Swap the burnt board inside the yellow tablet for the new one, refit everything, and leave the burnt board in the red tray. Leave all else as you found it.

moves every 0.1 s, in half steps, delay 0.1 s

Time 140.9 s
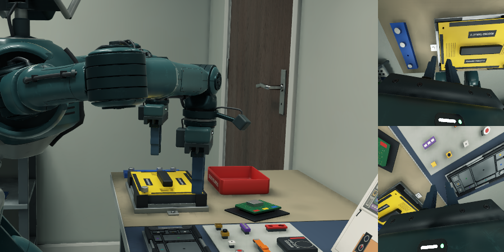C508 R507572520500600499490499401023e475514452 L480572604500600500488500401023e453512677

L496500395500522500500e565488412
L496500395498522500500e557492410
L498500394498522500500
L498500396498522500500
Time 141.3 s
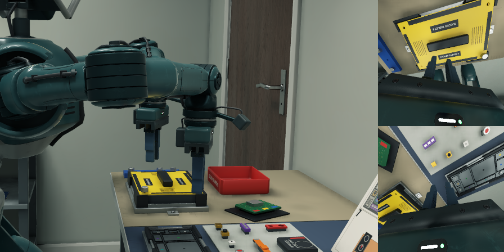C508 R507572520500600499490500401023e475514452 L479572581500600500472500404023e467510659

L496500395500522500500
L495500399500522500500
L496502412500520500500
L499506430498516500500
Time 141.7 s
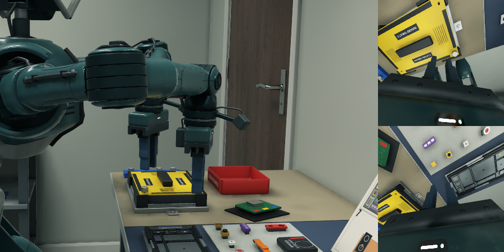C508 R507572519500600500490500401023e475514452 L478572560500600501457500410023e475510638

L499516460
L499524486498504500500
L500518498
hold
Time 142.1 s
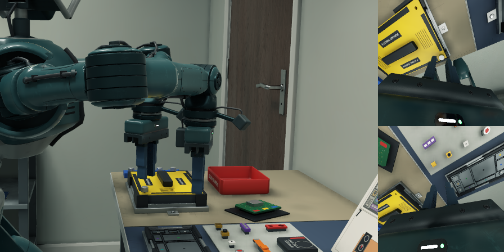C508 R507572520500600500490500401023e475514452 L477576553500600500452500412023e477513628

hold
hold
L498514500e500498498
L496526500
L494528500
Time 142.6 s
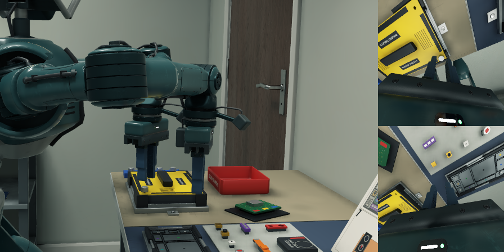C508 R507572520500600500490500401023e475514452 L477577552500600499452499412023e477513628

L496526500
L500518500
L500512500
L500506500
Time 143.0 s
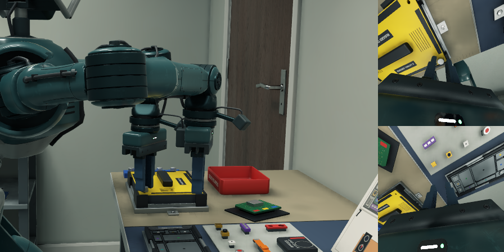C508 R507572520500600500490500401023e475514452 L477582552500600500452499412023e478515628

hold
hold
L500500500500500498485
hold
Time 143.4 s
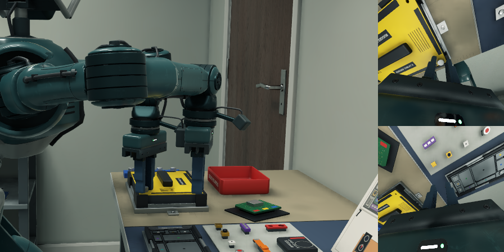C508 R507572520500600500490500401023e475514452 L477583552500600500452499412023e478516628

hold
hold
hold
L500498500
L500496500
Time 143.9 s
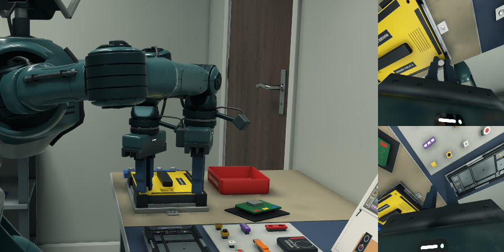C508 R507572520500600500490500401023e475514452 L477583552501600500452500412014e478516628

L500494500
L500494500
hold
L500498500
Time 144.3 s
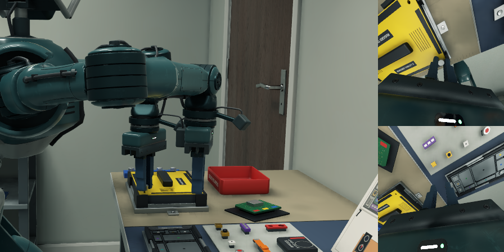C508 R507572520500600500490500401023e475514452 L477582552501600500452500412014e477515628

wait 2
L500480502500498500500
L499460508500496500500
L497452536500490500500
L495460566500484500500
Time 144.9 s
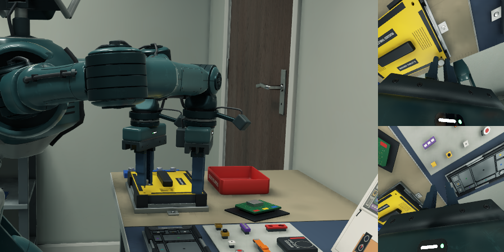C508 R507572520500600500490500401023e475514452 L477578553501600500453500412014e477513629

L493478592500478502500
L492492606502476502500e469488602
L492500612502474500500
L490500614500474500500
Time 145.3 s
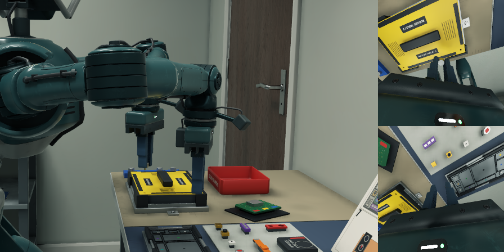C508 R507572520500600500490500401023e475514452 L476573570500600499466500406014e473510646

L490500614500474500500
L492500612502476502500
L492500612502476500500
L492502612500474500500e413504588
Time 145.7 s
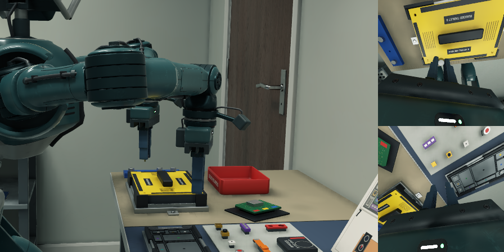C508 R507572520500600500490500401023e475514452 L474572594500600499484500401014e460511669

L492502614500474500500
L492500612502474500500
L492504610502476502500
L492512604500476502500
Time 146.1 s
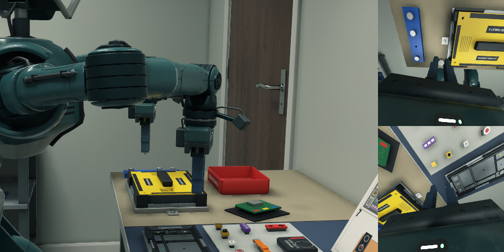C508 R507572520500600500490500401023e475514452 L472573618501600500503500400014e440513687

L494534580500478500500
L496552552502482500500
L498552524502490500500
L500540506
